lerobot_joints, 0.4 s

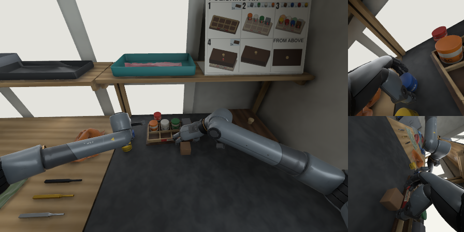R joints 46 53 -51 114 76 -52 -43, 562 -33 76, 38 7 -92, -10 99 4, 66, tips 17 5 124, 27 88 125, 6 89 124, -13 40 67. L joints 47 65 -66 105 28 -69 90, 644 278 38, 9 4 -99, -90 -43 -10, 64, tips 16 -6 124, 27 -87 125, 6 -87 125, -13 -40 67. Torso joints 577. Base. Head 3 38. Camera 136 4 565, 79 4 -62, 5 -100 0
{"right_j1.pos": 46.3, "right_j2.pos": 52.5, "right_j3.pos": -50.5, "right_j4.pos": 113.6, "right_j5.pos": 76.0, "right_j6.pos": -52.3, "right_j7.pos": -42.8, "right_grip.pos": 69, "right_thumb_x.pos": 17.0, "right_thumb_y.pos": 5.1, "right_thumb_z.pos": 123.5, "right_index_x.pos": 27.3, "right_index_y.pos": 87.5, "right_index_z.pos": 124.7, "right_middle_x.pos": 5.6, "right_middle_y.pos": 88.6, "right_middle_z.pos": 124.3, "right_ring_x.pos": -13.1, "right_ring_y.pos": 40.2, "right_ring_z.pos": 66.5, "left_j1.pos": 47.5, "left_j2.pos": 65.4, "left_j3.pos": -65.5, "left_j4.pos": 104.9, "left_j5.pos": 27.8, "left_j6.pos": -68.8, "left_j7.pos": 89.7, "left_grip.pos": 67, "left_thumb_x.pos": 16.2, "left_thumb_y.pos": -6.1, "left_thumb_z.pos": 123.7, "left_index_x.pos": 27.2, "left_index_y.pos": -87.1, "left_index_z.pos": 124.7, "left_middle_x.pos": 5.6, "left_middle_y.pos": -86.9, "left_middle_z.pos": 124.7, "left_ring_x.pos": -13.1, "left_ring_y.pos": -40.2, "left_ring_z.pos": 66.6, "t1.pos": 577.2, "forward.pos": 0.0, "left.pos": 0.0, "turn_left.pos": 0.0, "pan.pos": 2.9, "tilt.pos": 38.1}

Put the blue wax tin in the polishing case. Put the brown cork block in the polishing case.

{"right_j1.pos": 45.6, "right_j2.pos": 52.2, "right_j3.pos": -51.1, "right_j4.pos": 113.3, "right_j5.pos": 75.2, "right_j6.pos": -51.6, "right_j7.pos": -43.1, "right_grip.pos": 70, "right_thumb_x.pos": 17.1, "right_thumb_y.pos": 5.2, "right_thumb_z.pos": 123.6, "right_index_x.pos": 27.3, "right_index_y.pos": 87.7, "right_index_z.pos": 124.7, "right_middle_x.pos": 5.6, "right_middle_y.pos": 88.6, "right_middle_z.pos": 124.3, "right_ring_x.pos": -13.1, "right_ring_y.pos": 40.2, "right_ring_z.pos": 66.6, "left_j1.pos": 47.4, "left_j2.pos": 65.5, "left_j3.pos": -65.5, "left_j4.pos": 105.1, "left_j5.pos": 27.8, "left_j6.pos": -68.8, "left_j7.pos": 89.7, "left_grip.pos": 67, "left_thumb_x.pos": 16.3, "left_thumb_y.pos": -6.0, "left_thumb_z.pos": 123.7, "left_index_x.pos": 27.8, "left_index_y.pos": -87.0, "left_index_z.pos": 124.7, "left_middle_x.pos": 5.6, "left_middle_y.pos": -87.1, "left_middle_z.pos": 124.7, "left_ring_x.pos": -13.3, "left_ring_y.pos": -40.3, "left_ring_z.pos": 66.1, "t1.pos": 577.2, "forward.pos": 0.0, "left.pos": 0.0, "turn_left.pos": 0.0, "pan.pos": 2.8, "tilt.pos": 38.1}
